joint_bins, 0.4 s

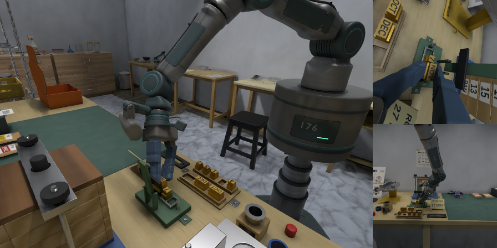R joints 42 66 73 57 45 18, 656 -361 824, 51 33 -79, 85 -31 43, 20. Torso joints 229. Base. Camera 984 -114 1157, -81 -42 -40, -47 88 3

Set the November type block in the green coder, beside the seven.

129 130 128 129 127 125 0 128 128 128 128
